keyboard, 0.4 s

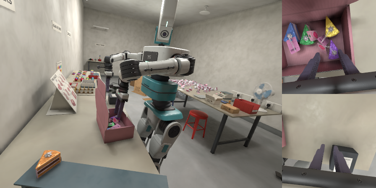R -260 335 1106, 0 100 0, -36 0 93, 29. L -113 423 832, -12 99 -7, -46 0 89, 58. Base. Camera 1236, 4 29 96, 99 -13 0

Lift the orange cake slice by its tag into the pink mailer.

L> d25 r63 s3 q2 l2 z5
